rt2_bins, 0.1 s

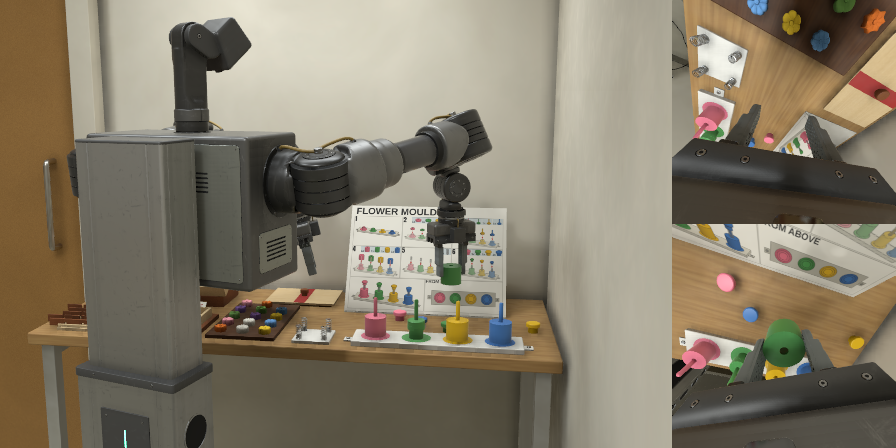R 634 -331 144, 2 0 -100, 70 -71 2, 49. L 537 4 142, 12 -22 -97, 88 47 0, 63. Base. Camera -1122 -854 574, 89 42 -17, 43 -90 -1

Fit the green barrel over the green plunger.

0 111 132 132 128 128 128 152 128 128 128 128 128 128 109 128 128 128
